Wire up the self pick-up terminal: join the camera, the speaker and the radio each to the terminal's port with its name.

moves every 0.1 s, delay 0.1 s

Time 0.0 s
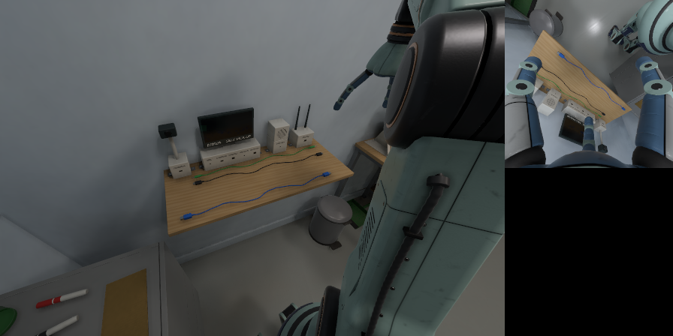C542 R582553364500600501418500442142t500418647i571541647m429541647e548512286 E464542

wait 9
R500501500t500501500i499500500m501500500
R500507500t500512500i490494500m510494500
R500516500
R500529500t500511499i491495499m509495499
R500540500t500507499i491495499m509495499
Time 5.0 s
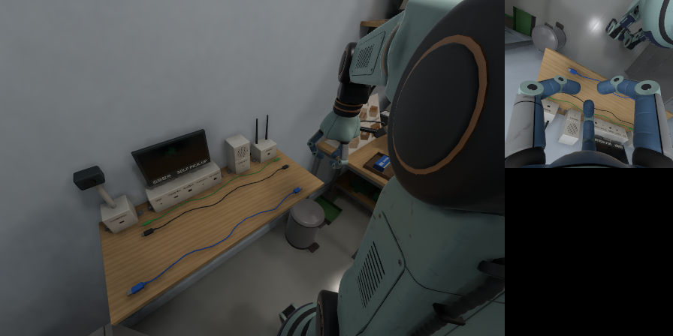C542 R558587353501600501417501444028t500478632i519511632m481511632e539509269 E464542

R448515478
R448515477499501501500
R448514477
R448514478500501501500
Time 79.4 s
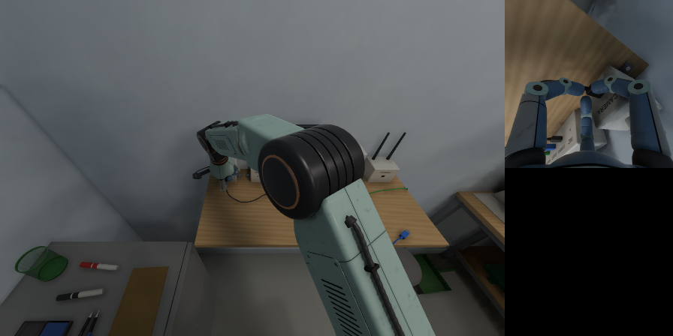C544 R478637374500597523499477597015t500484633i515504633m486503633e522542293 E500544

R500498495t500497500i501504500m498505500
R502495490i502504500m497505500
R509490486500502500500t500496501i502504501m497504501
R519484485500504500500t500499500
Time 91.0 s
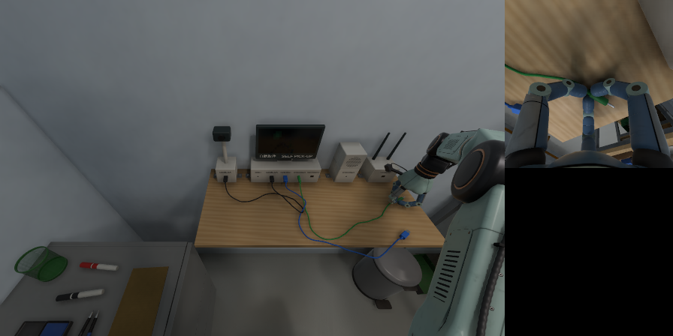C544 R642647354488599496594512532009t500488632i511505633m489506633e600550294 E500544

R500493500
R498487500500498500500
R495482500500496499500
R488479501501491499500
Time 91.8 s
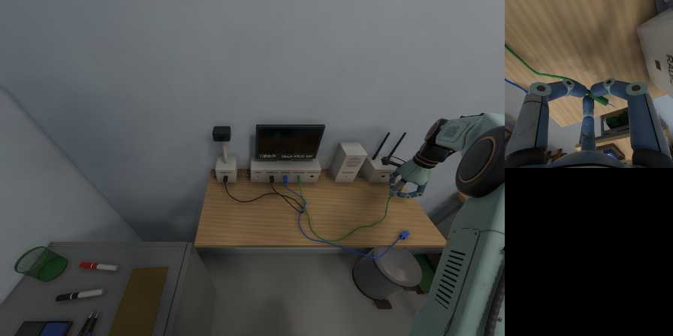C544 R634635355493600496585508553009t500488632i511505633m489506633e592541291 E500544

R469496502502474498500
R468499502503474498500
R468500502503474498500
R469502502503474498500
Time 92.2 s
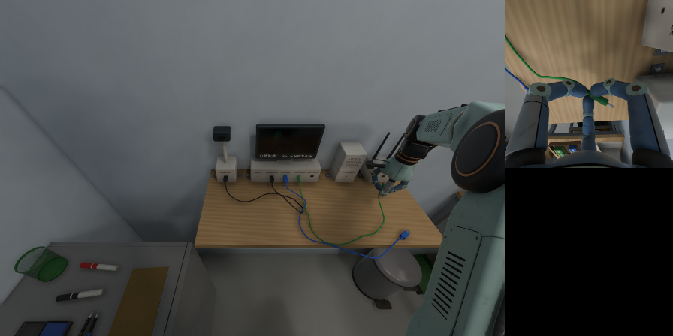C544 R620633356499600498558502582009t500488632i511505633m489506633e583533288 E500544

R469505502504475499500
R470510502504475500500
R472513503503477500500
R478515507503482500500
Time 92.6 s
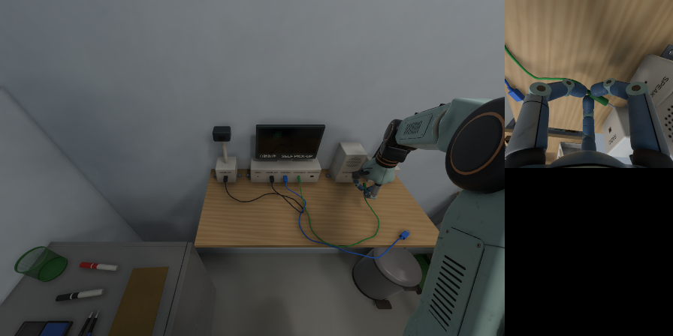C544 R607635357501600504522496597009t500488632i511505633m489506633e576529286 E500544

R485515510502487500500
R492512512501493500500
R498508513
R500505511
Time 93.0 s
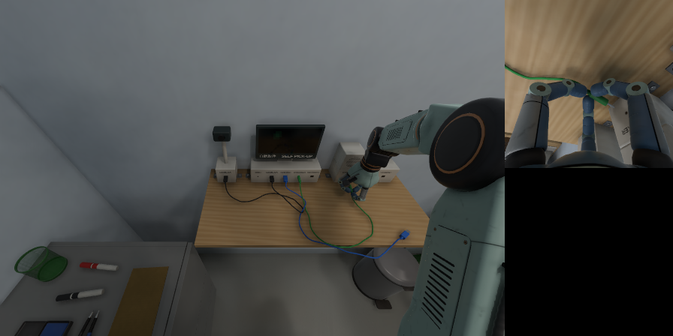C544 R600641361501600506501494600009t500488632i511505633m489506633e574531288 E500544

R500503507
hold
hold
hold
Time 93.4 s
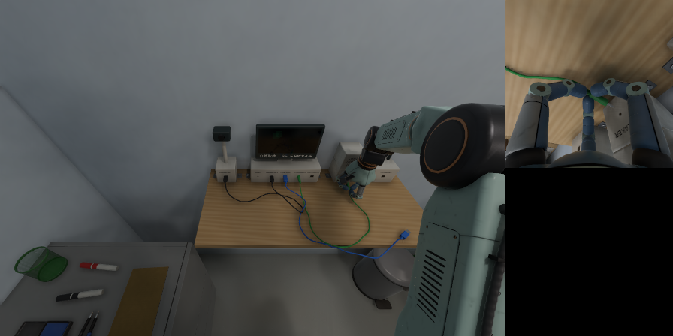C544 R600642364500600507501493600009t500488632i511505633m489506633e574533291 E500544

hold
hold
R502498503500501500500
R504497506500502500500
R503498507
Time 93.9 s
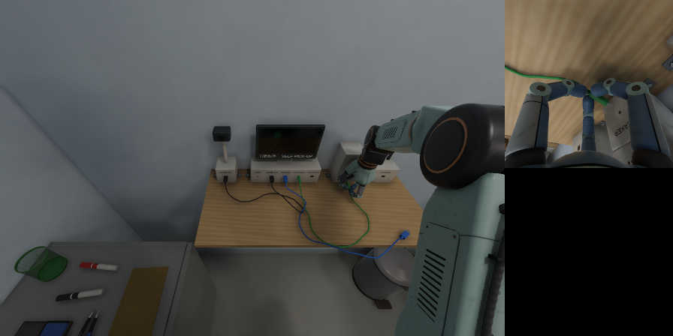C544 R600642365500600507503493600009t500488632i511505633m489506633e574534291 E500544

R501499508
R500500506
R500500504
R500501503
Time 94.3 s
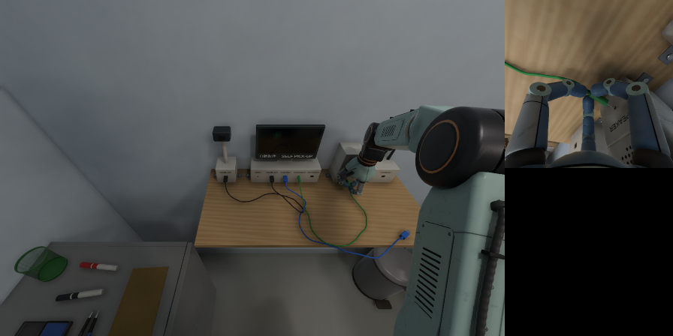C544 R601642368500600507503493600009t500488632i511505633m489506633e575535293 E500544

R501502503
R502502503
R502501502
R501500502
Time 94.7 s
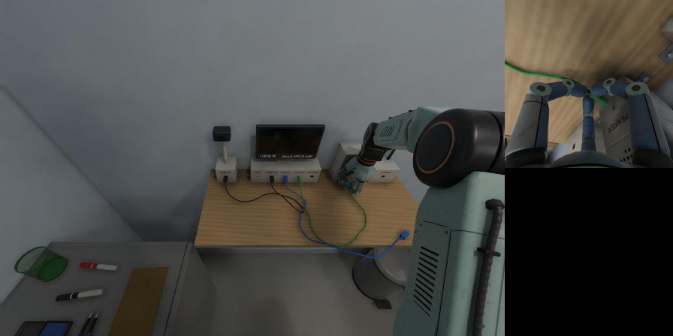C544 R601642369500600507503493600009t500488632i511505633m489506633e575536294 E500544

R500499502
R499497502501500500500
R499494502
R500492502502500501500
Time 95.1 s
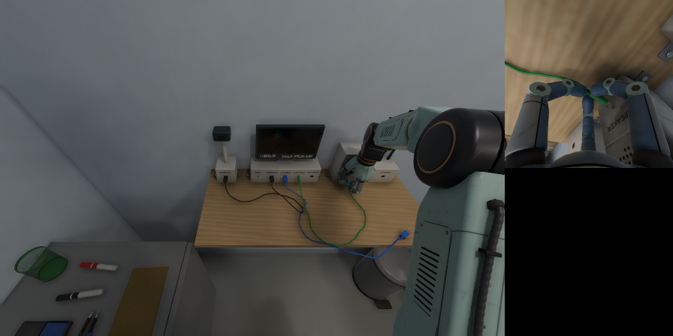C544 R601642370501600508503492600009t500487632i511505633m489505633e575536294 E500544

R500492503503500501500
R500492504503500500500
R500493504503500500500
hold
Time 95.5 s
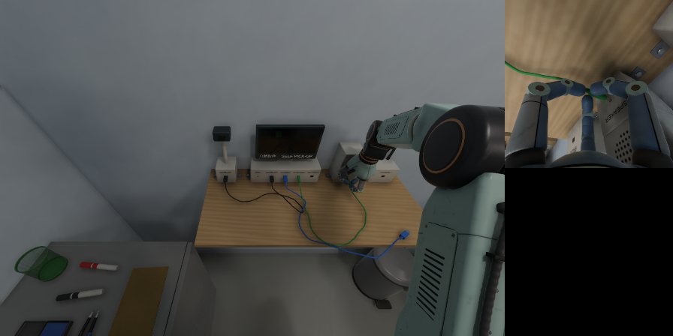C544 R601639370500599511503489599010t500486633i512504633m488504633e575534292 E500544

hold
R500500503501500500500
hold
Rt500506496
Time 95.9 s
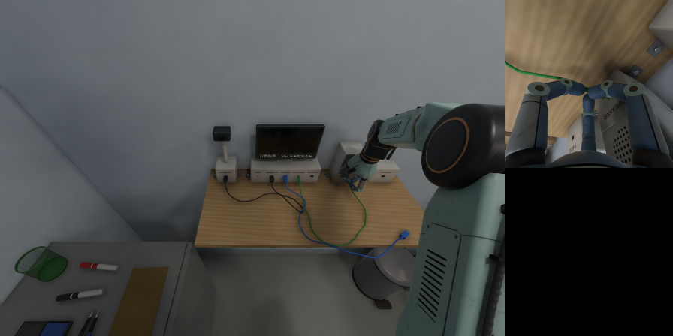C544 R601638370500599513503487599005t500485634i507504630m493504630e575533291 E500544

hold
R500499501503500500500t500504497i500501500m500501500
R500499501507499500500t500502498i504503502m497503502
R500498503509499500500t500500499i506504502m494504502
R500497505509500500500t500500499
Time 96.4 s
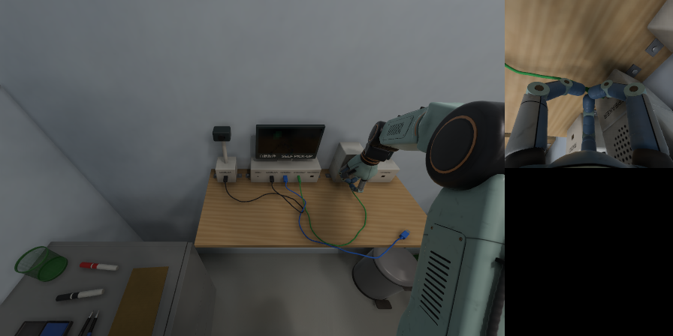C544 R601638370500598518502482598006t500485634i508504630m492505631e574532289 E500544

R500497506t500501498m496502501
R500497508502500499500
R500497508t500506496
R500498507501500500500t500507496
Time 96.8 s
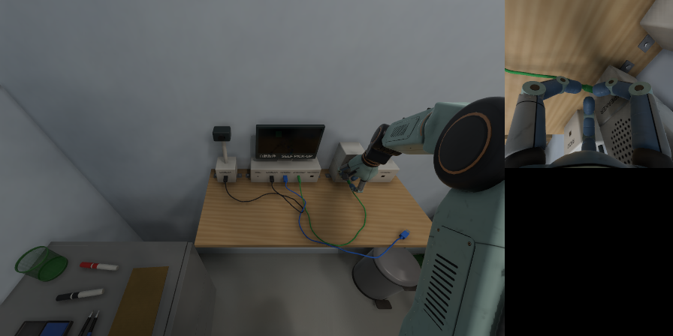C544 R601637372501597526502474597018t500480635i513507632m487508632e574530288 E500544

R500498508502500500500t500509495
R501499508502500500500t500511494
R500499508502500500500t500513493
R500500507502500500500t500514492
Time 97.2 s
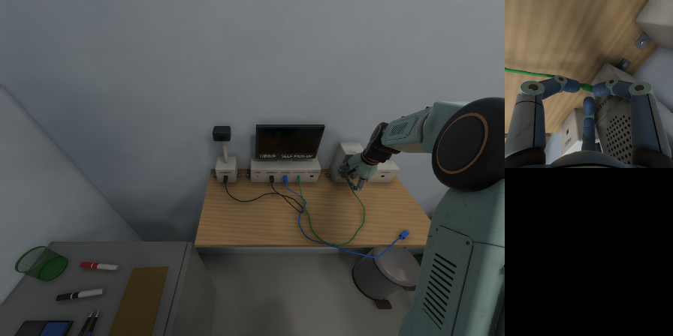C544 R601636374501596527502473596020t500477636i513508632m487508632e574530288 E500544

R500501507502500500500t500516491
R501502506502500500500t500514492
Rt500515492i500501501
R501500507
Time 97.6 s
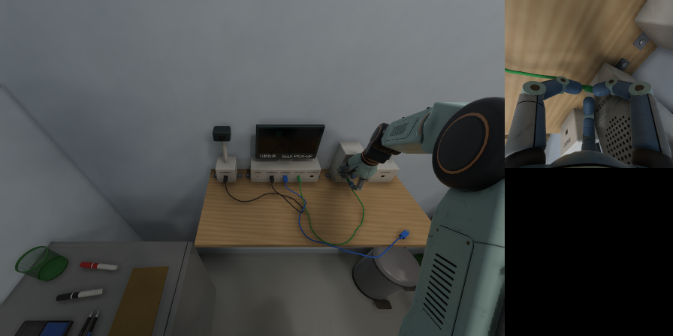C544 R601636374500596528502472596018t500480634i513507632m487508632e574530288 E500544

Rt500516491
hold
Rt500511491i505503499m495503500
R500500506t500510491
R500500504t500509491i504502500
R500499499
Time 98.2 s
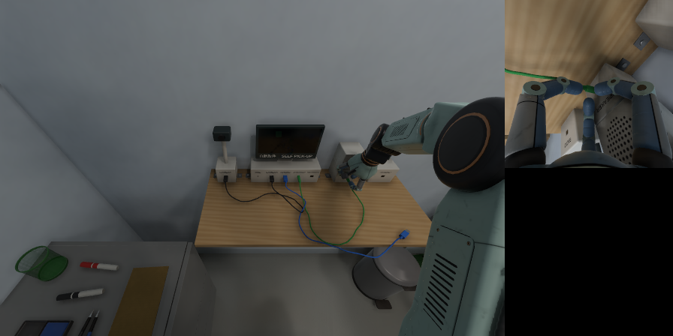C544 R601636374500596528502472596022t500481633i516509632m484509632e574530288 E500544

R501497494t500507493i502501501m499501500
R502494487500501500500t500497501
R503488482499504500500t500491506
R508483475497509500500t500490506
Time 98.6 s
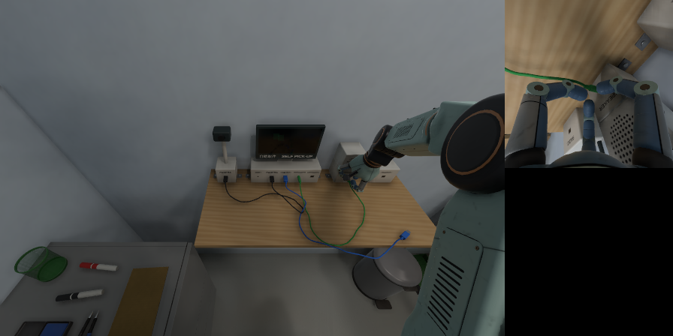C544 R602635370501596529502471596020t500488626i518511633m482511632e573528284 E500544

R515481468495514501500t500494504
R521485462494519502500t500497502
R525491457493523502500
R527496454492526502500
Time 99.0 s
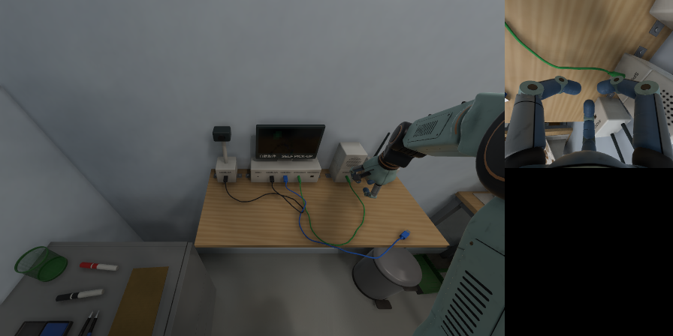C544 R606628359504597525518475595027t500479632i519511633m481511632e572521275 E500544

R528499452491526503500
R528499453492526504500
R528498454492526504500
R526497456493524504500
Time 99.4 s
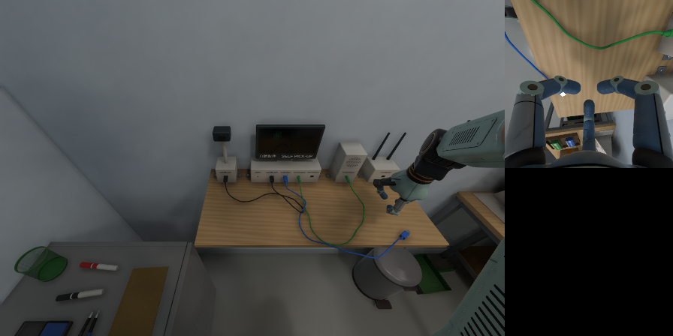C544 R619627336506599511557488581028t500478633i519511633m481511632e574518268 E500544

R524496460494522505500
R518497470495517504500
R512498481497510502500
R506499491498505501500
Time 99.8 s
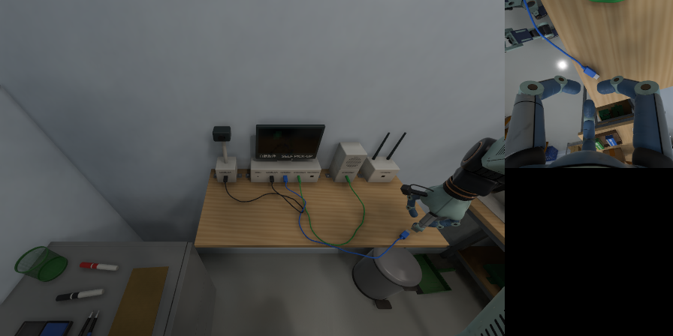C544 R629625320501600502579498561028t500478633i519511633m481511632e577517265 E500544

hold
hold
hold
hold
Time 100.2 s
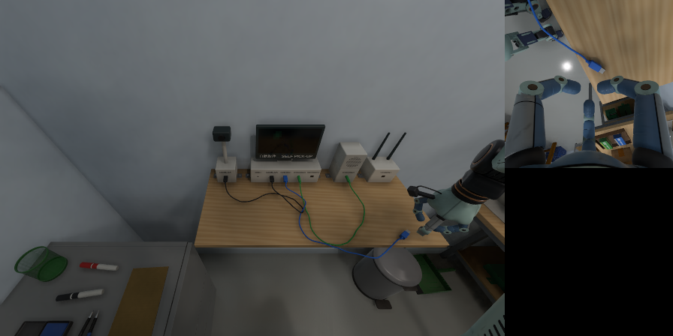C544 R631625317500600500583500556028t500478633i519511633m481511632e578517264 E500544

R499506501
R497514502
R495523503500501500500
R494529504500502500500
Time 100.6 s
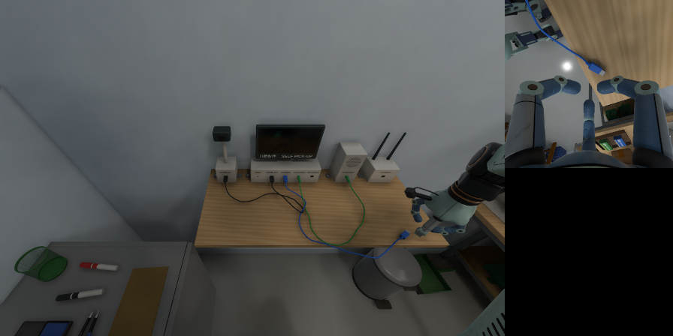C544 R630627317500600500583501556028t500478633i519511633m481511632e579518265 E500544

R495530503501502500500
R496528502
R497523501500501499500
R499518501
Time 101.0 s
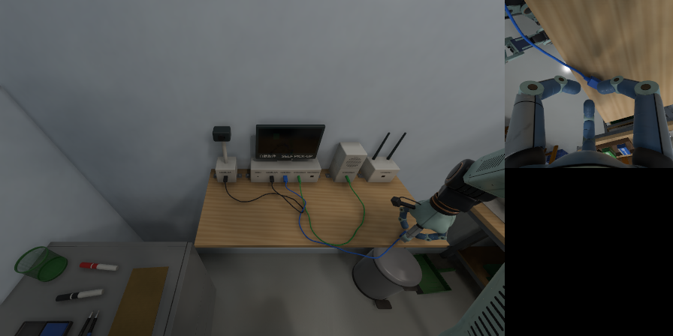C544 R628639318499600500584500554028t500478633i519511633m481511632e582521270 E500544

R500512500500500500500
R500507500
hold
R500501500
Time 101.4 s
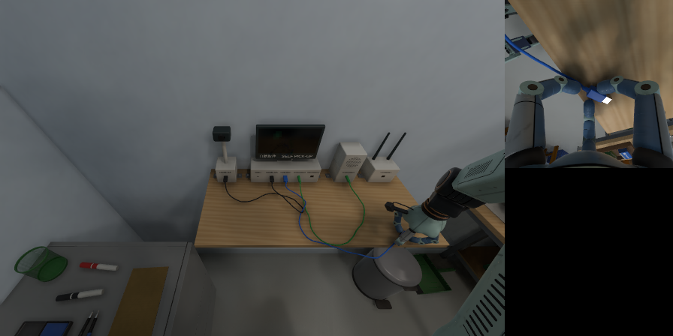C544 R628646318500600500585500553028t500478633i519511633m481511632e584523273 E500544

Rt500505500i495497500m504497500
hold
Rt500505500
Rt500504500i495497500m504498500
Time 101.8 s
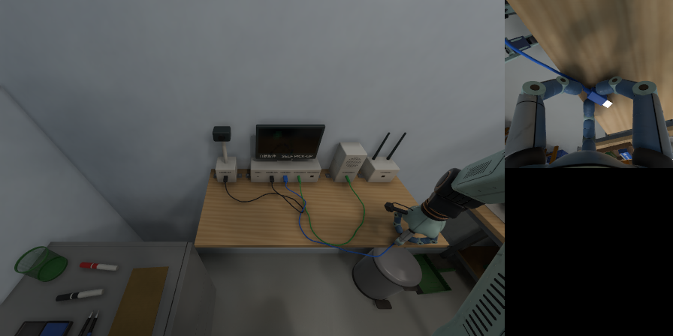C544 R628647318500600500585500553024t500480633i517510633m483510633e584523273 E500544

Rt500504500i499500500m501500500
Rt500500499i498499499
Rt500502498i495497496m505497497
Rt500504497i492495495m508496496
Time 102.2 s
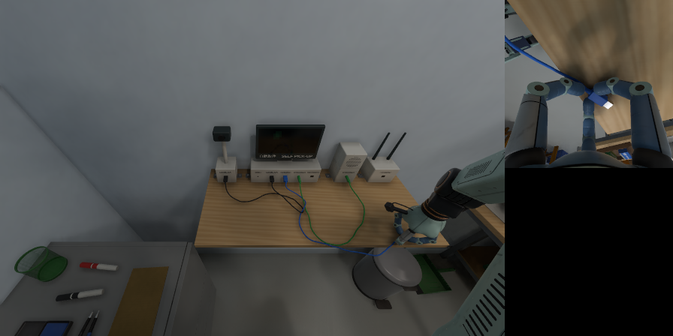C544 R628646318500600500585500553017t500485633i515508634m485508633e584523273 E500544

Ri491495495m508496495
hold
hold
hold
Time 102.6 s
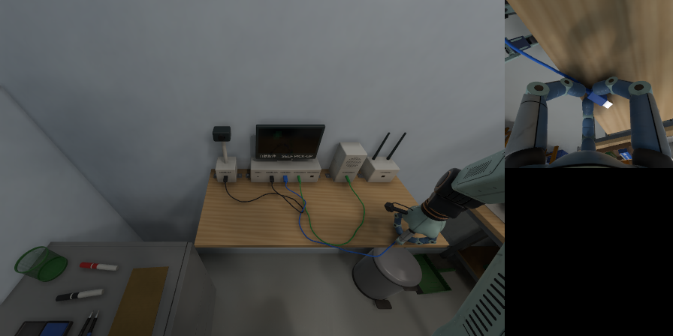C544 R628647318500600500585500553015t500486632i514507633m485507633e584523273 E500544

hold
hold
R500497500
R500493500
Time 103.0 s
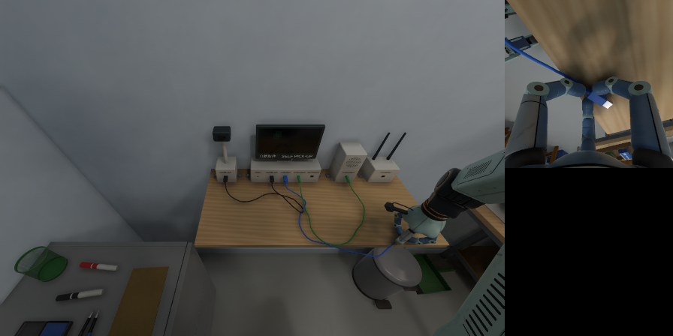C544 R628647318500600500585500553015t500486632i514506633m485507633e584523273 E500544

R500488501500499500500
R501483504500496500500
R503479511500491500500
R505478519501487500500
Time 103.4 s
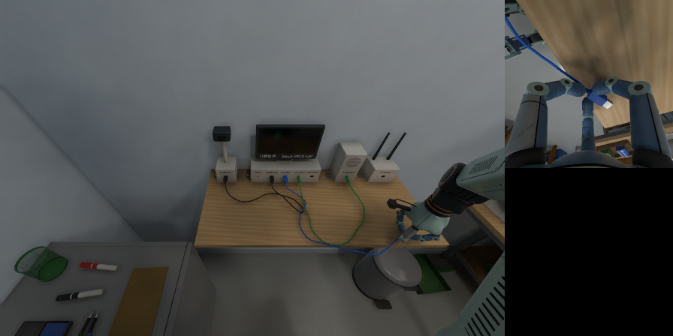C544 R628643319500600500584500555015t500486632i514506633m485507632e582522271 E500544

R507482526501481499500
R508487532501476499500
R509492534501475499500
R509497534501474499500
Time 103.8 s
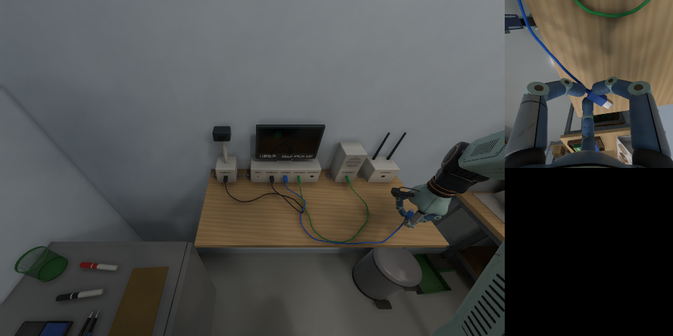C544 R631633330501600501564498576015t500486632i514506633m485507632e583523274 E500544

R509500534502474500500
R509503535502475500500
R509506534502476500500
R508508533502477500500
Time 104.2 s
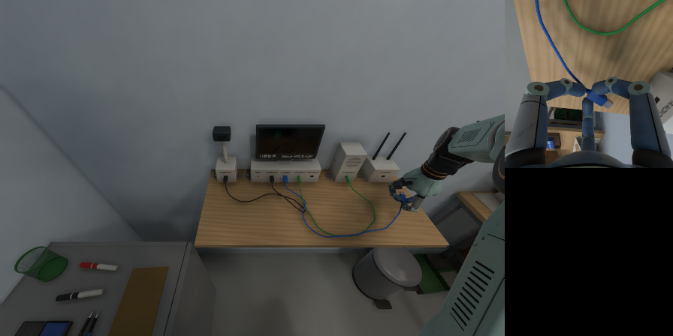C544 R635633345501600503530497595015t500486632i514506633m485507632e587530282 E500544

R506509529502482499500
R504509525501488499500
R502508520501494500500
R501507516
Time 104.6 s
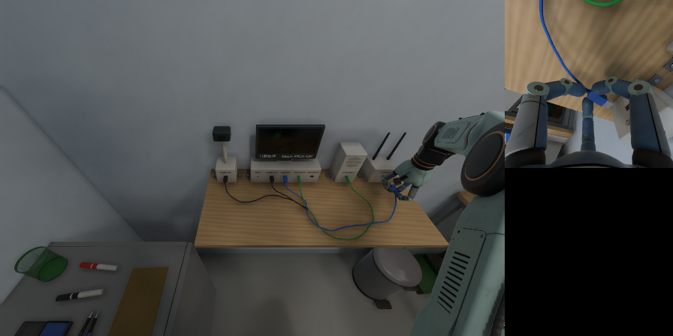C544 R638637358500600505503495600015t500486632i514506633m485507632e591539290 E500544

R501504511
R500502506
hold
R500500501
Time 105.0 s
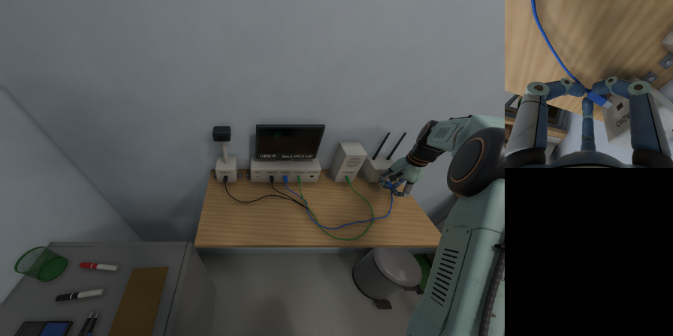C544 R638639363500600505501495600015t500486632i514506633m485507632e593544293 E500544

hold
hold
hold
R501502505500497500500
R503504509500494500500
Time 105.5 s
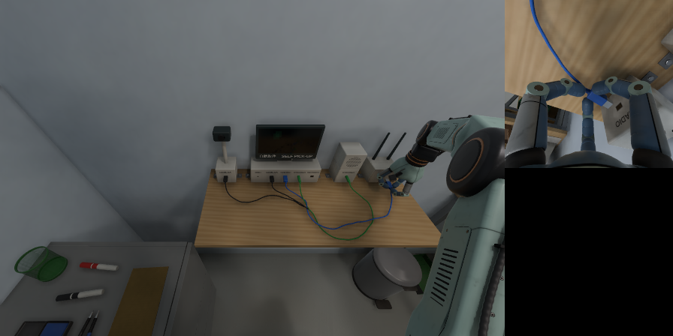C544 R638639364500600505501495600015t500486632i514506633m485507632e593544294 E500544

R502503510
R501501509
R500500507
R500500504
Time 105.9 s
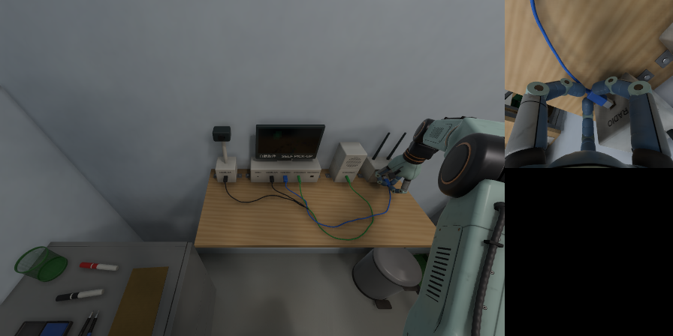C544 R639640368500600505496495600015t500486632i514506633m485507632e594548296 E500544

R501500503
R501501503501499500500
R500500503502499500500
R500497503503500499500i491499495m508498497
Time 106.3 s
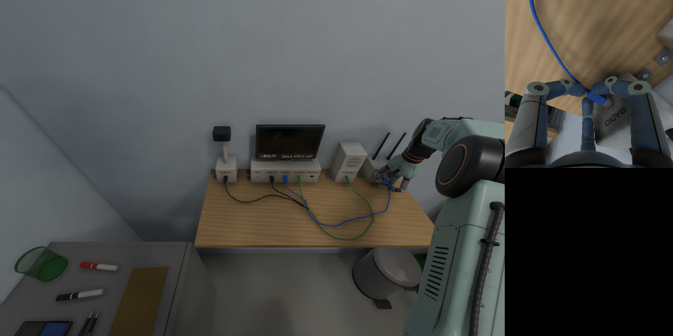C544 R639640370499600506496494600015t500486632i514506633m485506632e594549297 E500544

R500495503503500499500
R500494504504500500500
R500495505504500500500
R500497505504500500500
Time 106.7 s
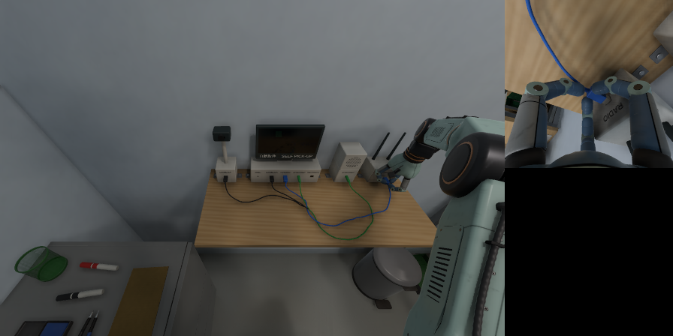C544 R639639370500599511495489599015t500485632i514505633m485506634e594547296 E500544

R500498505503500500500t500505498i491498495m509498495
hold
hold
hold
R500499503501500500500
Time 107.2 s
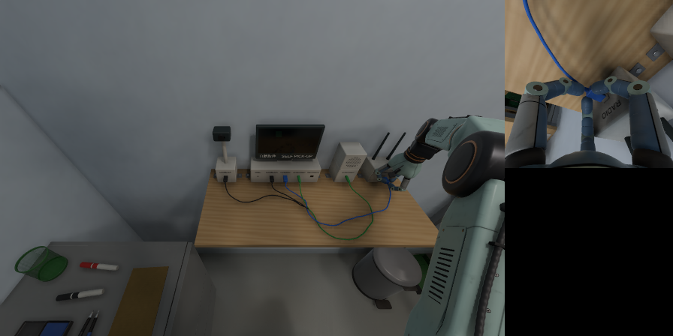C544 R639638371500599513495487599015t500484633i514505634m485505634e593546295 E500544

Rt500506497
R499499501505502500500t500505497i493499495m507499495
R499498500510503501500t500502499i497501498m503501498
R499497501512502501500t500499500i500503499m500503499
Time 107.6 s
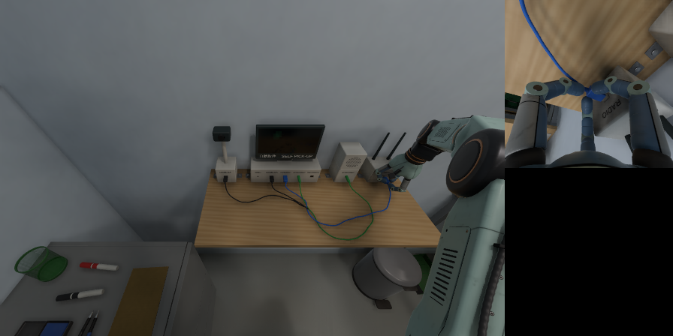C544 R639638371500598518497482598015t500484633i514505634m485505634e593544294 E500544

R500497504511501501500i500504499
R500497506507500500500m500504499
R500497507503500500500
R499497508t500504498m500501500
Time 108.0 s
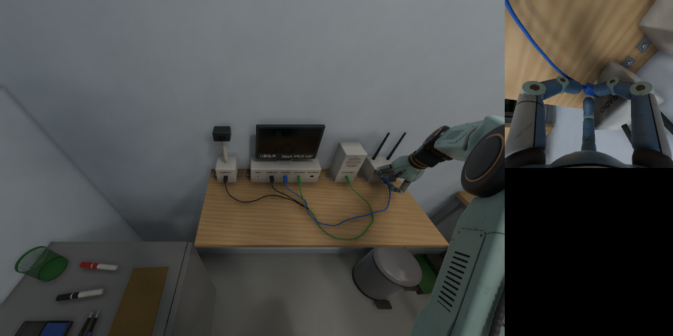C544 R639637372500595530499470595020t500480634i514508633m486508633e592540290 E500544

R500497508t500506497
R500498507501500500500t500509495m500499500
R500499507t500511494
R500500507502500500500t500513493
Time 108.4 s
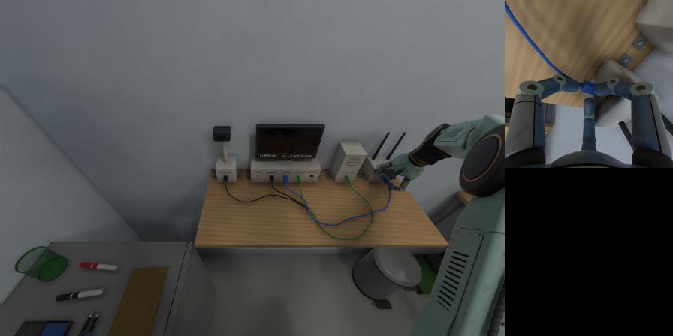C544 R639636374499595530499470595023t500476636i514509633m485509632e592540291 E500544

R500500508t500514493
R500500508502500499500t500515492
R499501507t500515492
Rt500515492m500502501
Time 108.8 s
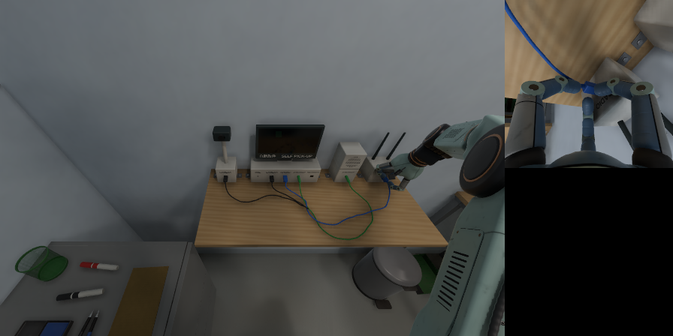C544 R639636374500595532499468595021t500478635i514509632m485507632e592540291 E500544

Rt500515491m500502501
Rt500516491m500502501
hold
Rt500512491i504502500m496504500
R500500506m495504500
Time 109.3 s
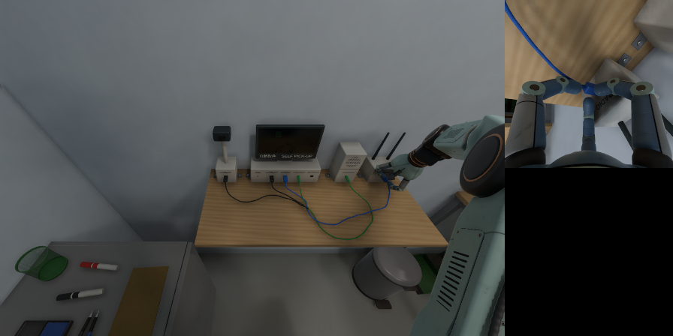C544 R639636374500595532499468595020t500480634i514509632m485508633e592540291 E500544

R500500504m495504500
R500498500m496504501
R500497496t500506494i504501500m494505501
R500494489499500500500t500486503i511506501m486510501
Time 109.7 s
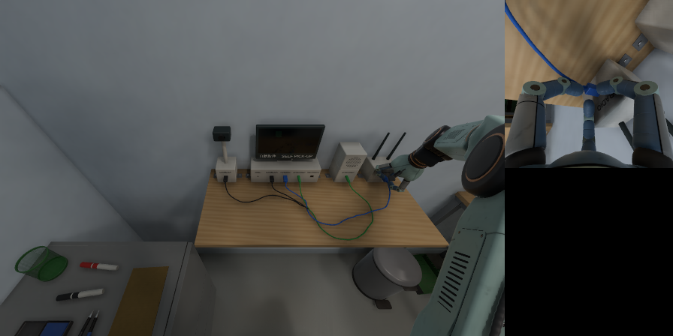C544 R639636373500595533499467595021t500487628i518511633m481510632e592539290 E500544

R500488484t500479507m487508501
R500480480496500500500t500482507m494503501
R500474477493500500500t500490503m500499500
R500470475491501500500
